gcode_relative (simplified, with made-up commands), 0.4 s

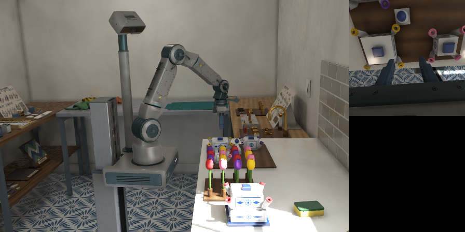R 395 333 1087, 0 0 -100, 10 -99 0, 48. Base. Camera 520 -1629 1608, -19 96 -23, 98 18 -4

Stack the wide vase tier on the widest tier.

G91 G1 X-13.5 Y69.4 Z-17.2 A-0.2 B0.3 C0.3 S47.6
